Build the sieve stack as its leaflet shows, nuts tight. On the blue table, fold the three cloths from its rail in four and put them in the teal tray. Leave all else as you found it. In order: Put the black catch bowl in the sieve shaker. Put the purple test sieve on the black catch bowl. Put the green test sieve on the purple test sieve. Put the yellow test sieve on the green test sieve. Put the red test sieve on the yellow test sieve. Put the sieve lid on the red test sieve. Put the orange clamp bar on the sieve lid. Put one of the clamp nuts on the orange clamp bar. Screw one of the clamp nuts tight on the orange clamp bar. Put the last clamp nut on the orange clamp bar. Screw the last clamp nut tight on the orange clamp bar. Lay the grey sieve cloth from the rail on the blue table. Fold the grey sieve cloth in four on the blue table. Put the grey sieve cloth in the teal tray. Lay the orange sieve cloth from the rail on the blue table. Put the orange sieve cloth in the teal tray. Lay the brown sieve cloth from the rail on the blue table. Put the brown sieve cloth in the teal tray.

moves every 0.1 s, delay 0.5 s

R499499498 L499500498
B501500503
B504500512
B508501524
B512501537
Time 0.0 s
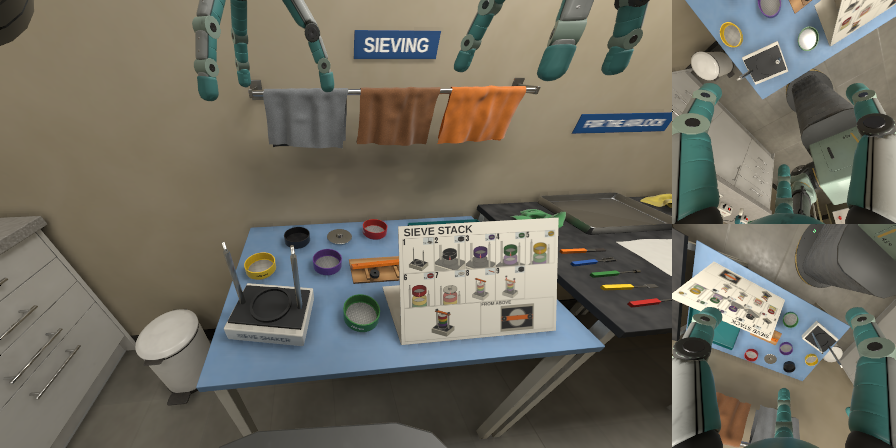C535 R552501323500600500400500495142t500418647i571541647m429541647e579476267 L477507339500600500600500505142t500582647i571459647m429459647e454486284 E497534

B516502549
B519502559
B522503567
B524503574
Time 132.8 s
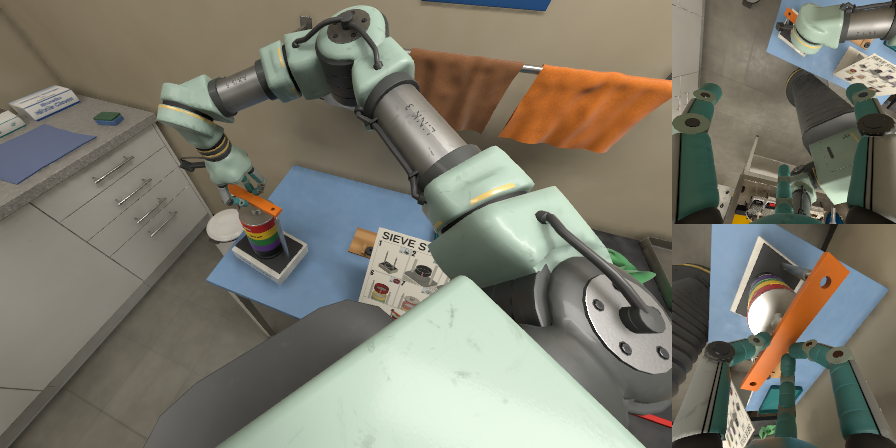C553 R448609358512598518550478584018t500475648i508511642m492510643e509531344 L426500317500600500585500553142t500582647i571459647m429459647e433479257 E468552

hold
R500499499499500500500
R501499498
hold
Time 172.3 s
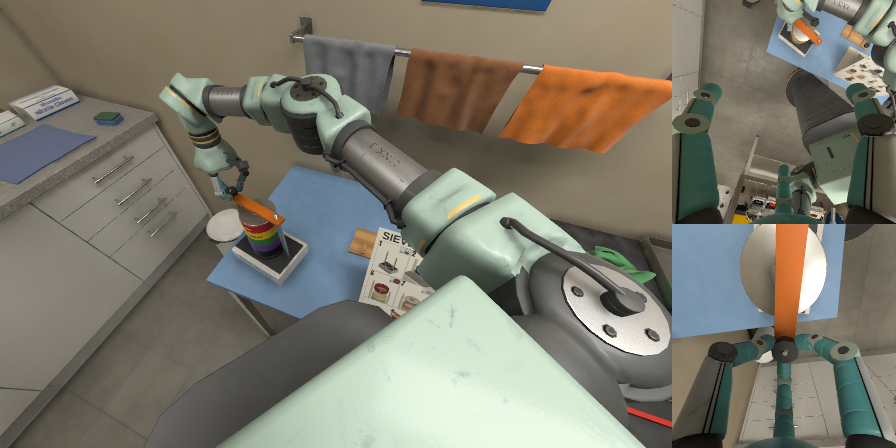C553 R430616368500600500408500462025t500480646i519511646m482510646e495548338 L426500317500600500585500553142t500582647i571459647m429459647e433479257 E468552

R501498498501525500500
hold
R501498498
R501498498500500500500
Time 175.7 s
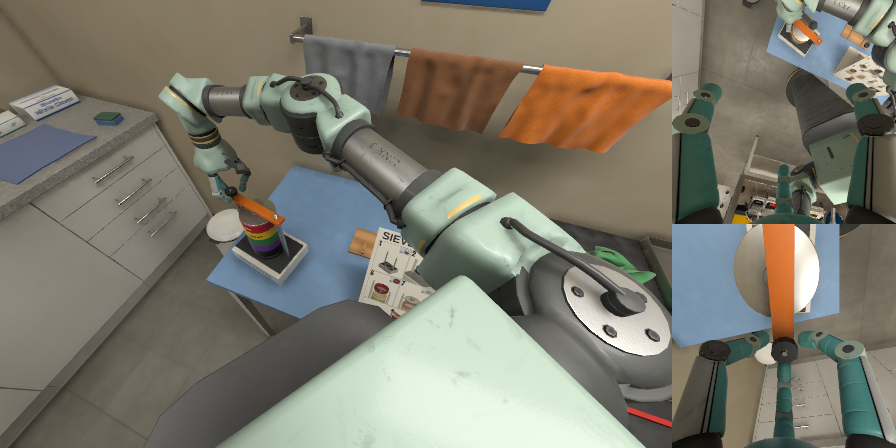C553 R430616368500600500416500446039t500472647i524513647m477514646e494548338 L426500317500600500585500553142t500582647i571459647m429459647e433479257 E468552

R501499498501461500500
R501499498500461500500
R502499498500461500500
R502499497500461500500
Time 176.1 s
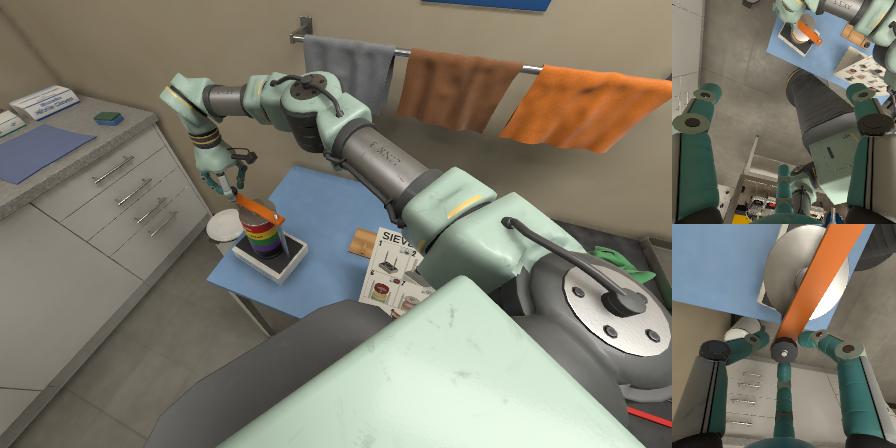C553 R430616368500600500448500414039t500472647i524513647m477514646e495547338 L426500317500600500585500553142t500582647i571459647m429459647e433479257 E468552

R502499498500462500500
R502498498500462500500
R501498498500462500500
R501498498500461500500
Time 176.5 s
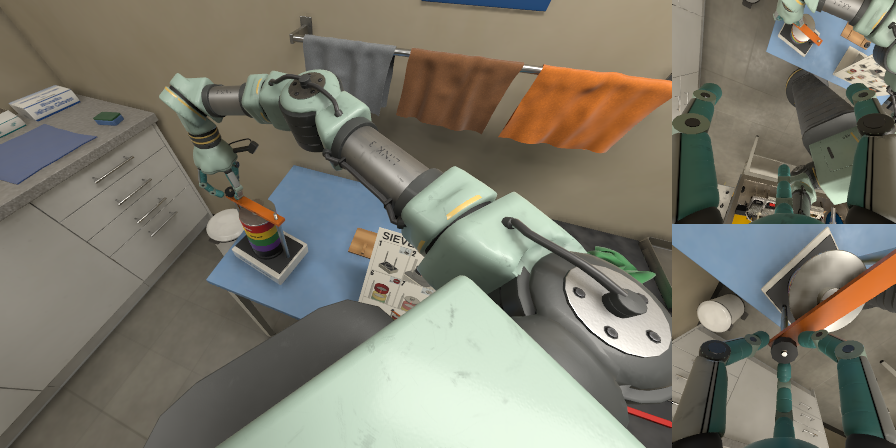C553 R430616368500600500493500400039t500472647i524513647m477514646e494547338 L426500317500600500585500553142t500582647i571459647m429459647e433479257 E468552

R501499499500461500500
R501498499500461500500
R502498498500462500500
R502498497500462500500
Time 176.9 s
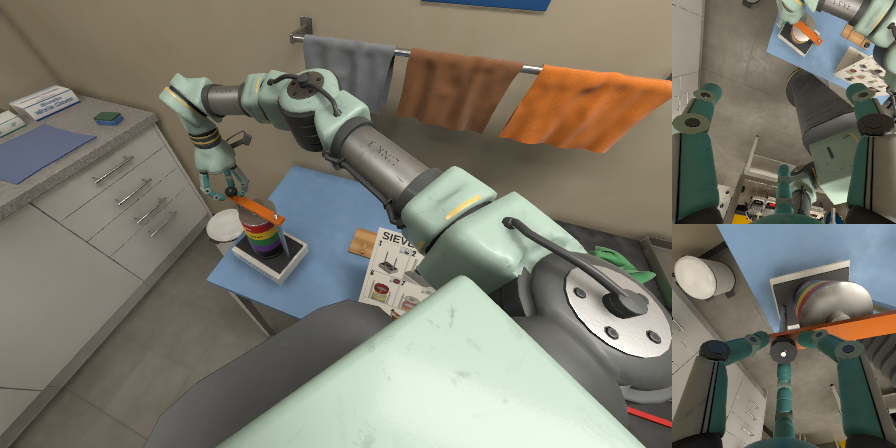C553 R430616368500600500538500407039t500472647i524513647m477514646e494546338 L426500317500600500585500553142t500582647i571459647m429459647e433479257 E468552

R502499497500468501500
hold
R501499498500492500500
hold
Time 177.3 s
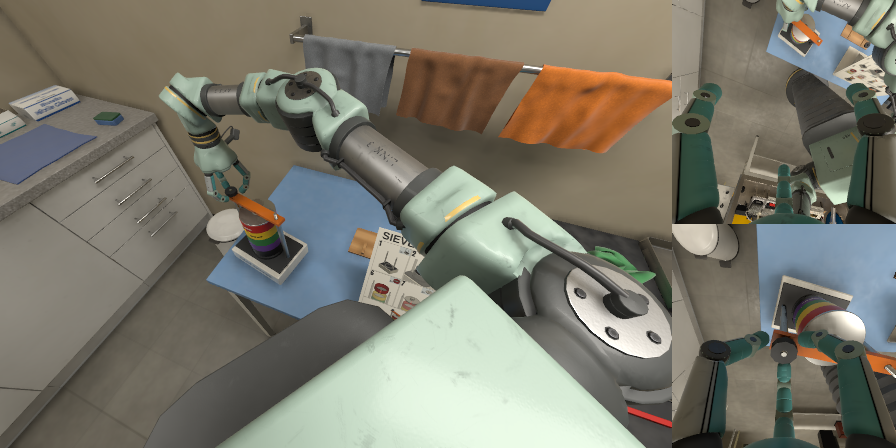C553 R430616368500600500576500434039t500472647i524513647m477514646e494546337 L426500317500600500585500553142t500582647i571459647m429459647e433479257 E468552

hold
R502499498
hold
hold
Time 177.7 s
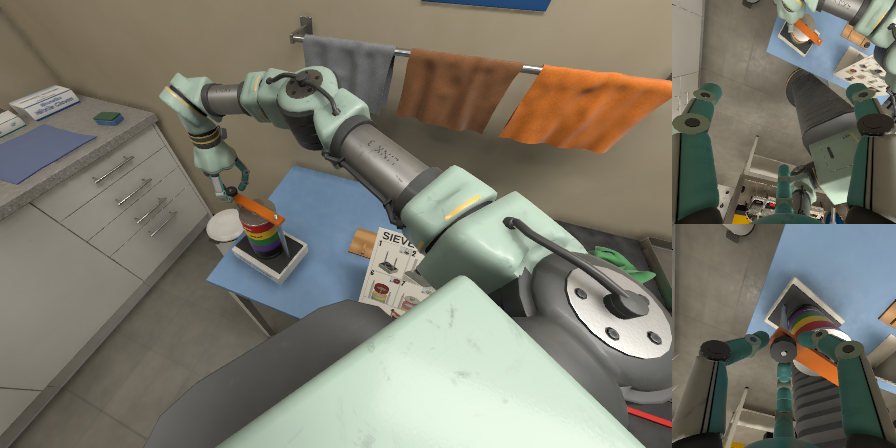C553 R430616368500600499591500458039t500472647i524513647m477514646e494546338 L426500317500600500585500553142t500582647i571459647m429459647e433479257 E468552

R502498498t500506499i496498500m503498500
Rm504498500
Rt500506500i496498500m504498500
Rt500505500i496498500m504497500
Rt500499500i496498500m504497500
Ri496498500m499500500
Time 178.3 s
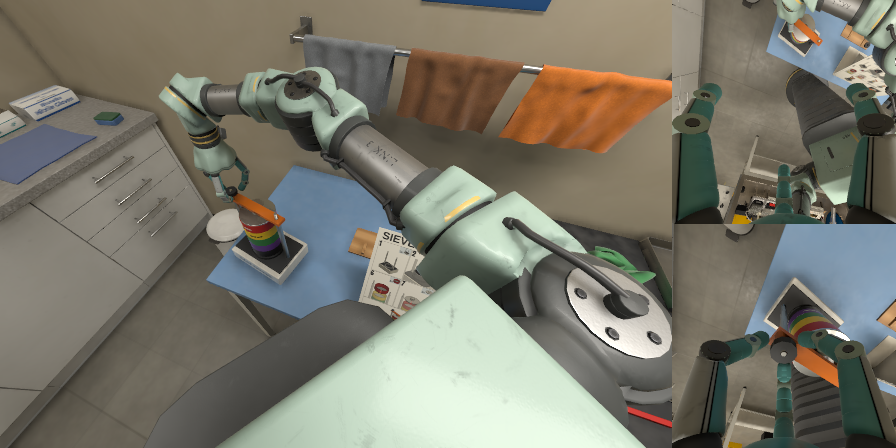C553 R430616368500600499591499459038t500472647i524513647m477514646e494546337 L426500317500600500585500553142t500582647i571459647m429459647e433479257 E468552

Rt500504498i497498498m503498498
Rt500509497i493496496m508496496
Rt500509497i492496496m509495496
hold
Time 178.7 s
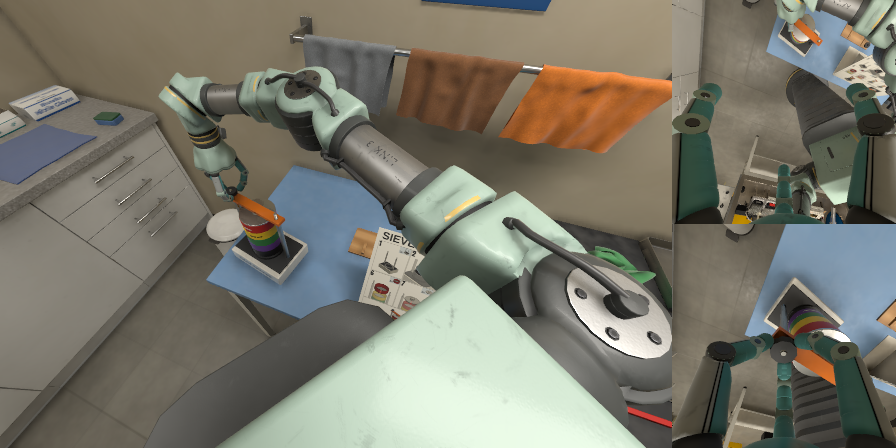C553 R430616368500600499591500459028t500478647i519511647m481511647e494546337 L426500317500600500585500553142t500582647i571459647m429459647e433479257 E468552

hold
hold
hold
hold
R502498498500509500500
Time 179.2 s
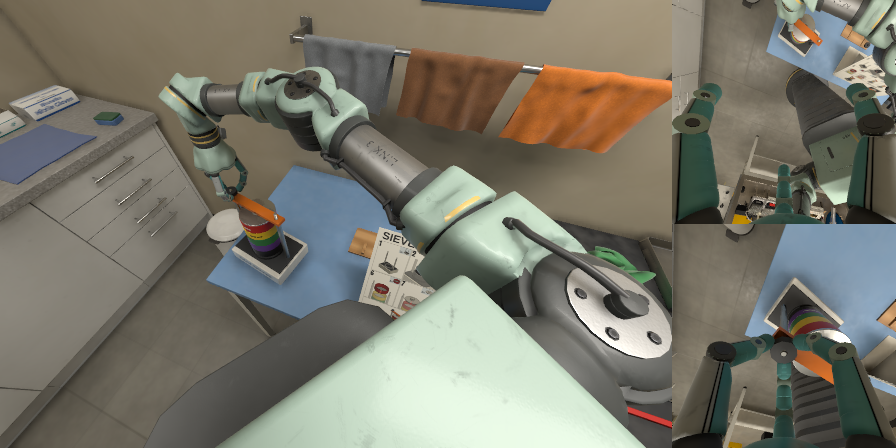C553 R430616368500600499591500459026t500479646i518510646m481511646e494546337 L426500317500600500585500553142t500582647i571459647m429459647e433479257 E468552

R502498498500525500500
R502498498500540500500
R502498498501547500500
R502498498501549500500
R502498498501550500500
R502498498500550500500
R502498498500550500500
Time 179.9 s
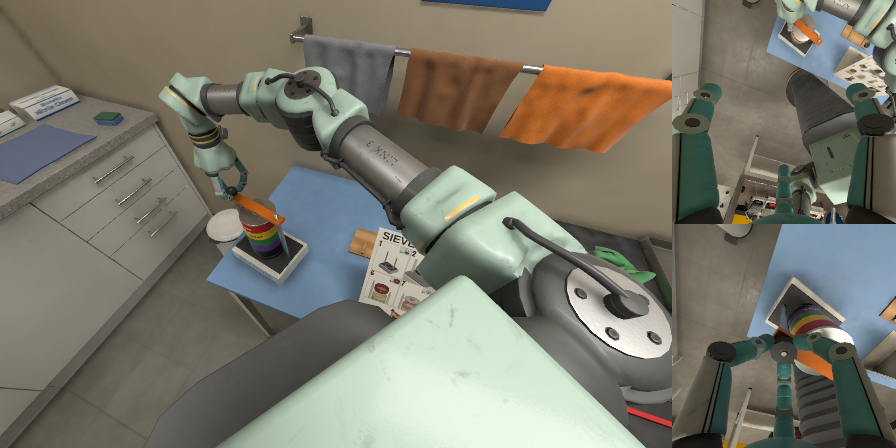C553 R430616368500600499583499444026t500479646i518510646m481511646e494546338 L426500317500600500585500553142t500582647i571459647m429459647e433479257 E468552

R502498498500550500500
R502498498500550500500
R502498498500550500500
R502498498500550500500
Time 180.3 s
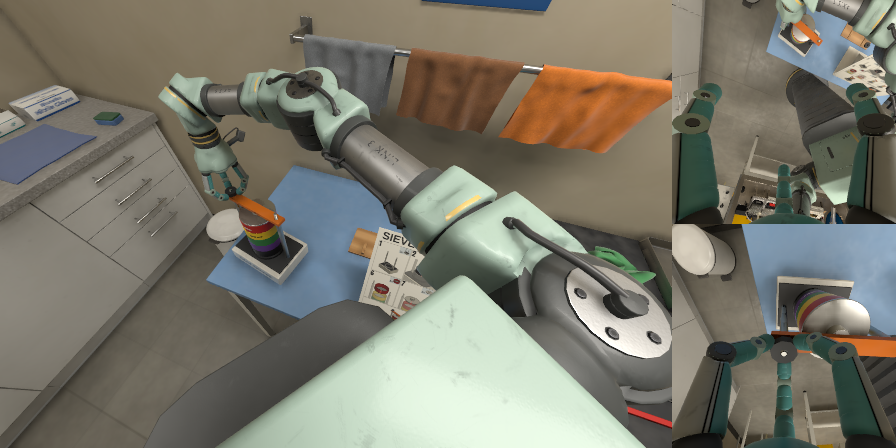C553 R430616368500600500538500408026t500479646i518510646m481511646e494546338 L426500317500600500585500553142t500582647i571459647m429459647e433479257 E468552

R502498498501550500500
R502498498501550500500
R502498498500550500500
R502498498500550500500
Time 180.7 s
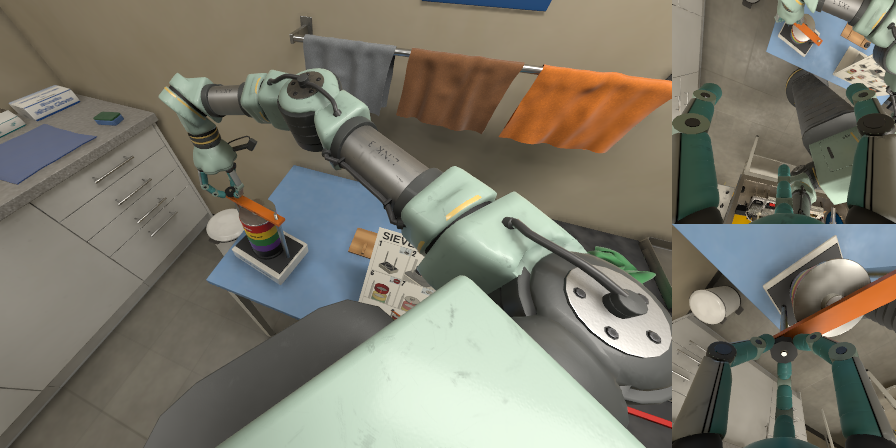C553 R430616368500600500480500402026t500479646i518510646m481511646e494547338 L426500317500600500585500553142t500582647i571459647m429459647e433479257 E468552

R502498498500550500500
R502498498500550500500
R502498498500550500500
R502498498500550500500m507494497
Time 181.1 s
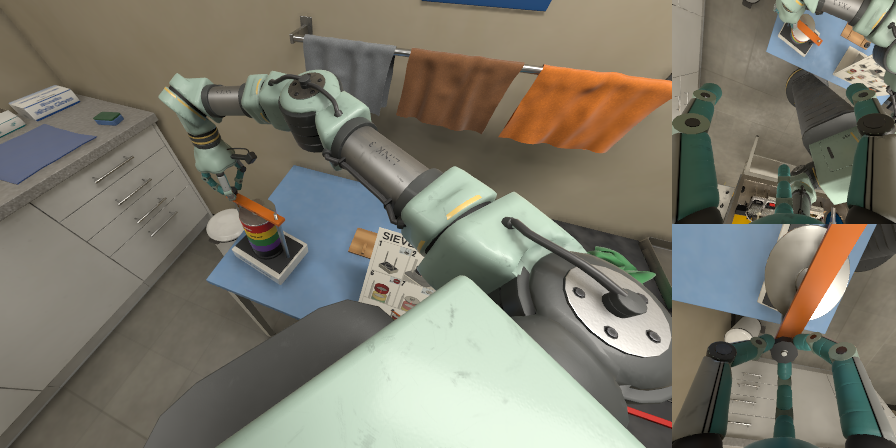C553 R430616368500600500428500431026t500479646i518510646m482512646e495547338 L426500317500600500585500553142t500582647i571459647m429459647e433479257 E468552

R502498498501550500500
R502498498501541500500
R502498498500525500500
hold
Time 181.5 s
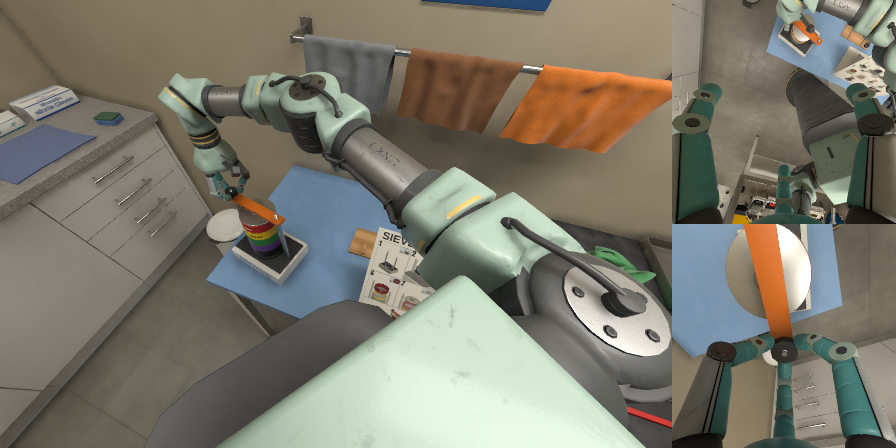C553 R431616368500600500401500483026t500479646i518510646m482512646e495548338 L426500317500600500585500553142t500582647i571459647m429459647e433479257 E468552

hold
Rt500507498i491496496
hold
Rt500503499i495498498m503497499
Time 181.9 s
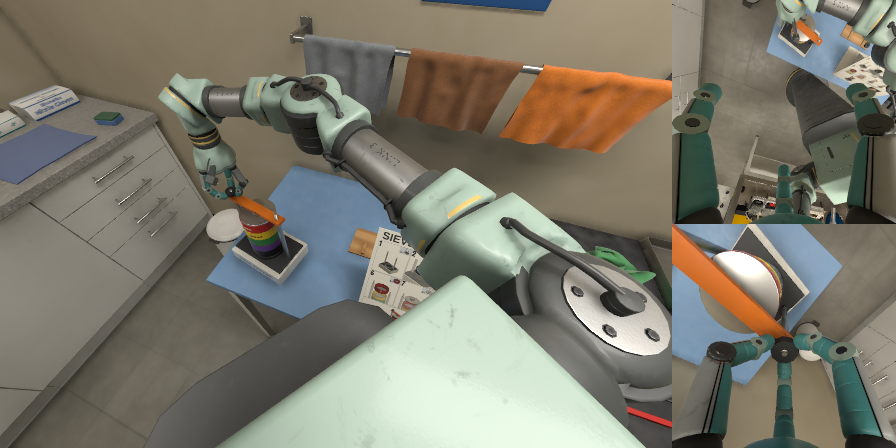C553 R431616368500600500407500537026t500479646i518510646m482511646e495548338 L426500317500600500585500553142t500582647i571459647m429459647e433479257 E468552

Rt500500499i500499500m501500500
Rt500498500i501500500m499501500
Rt500497500i502501500m498501500
Rt500496500i503502500m497502500
Rt500496500i504503500m496502500
Rt500497500i503502500
hold
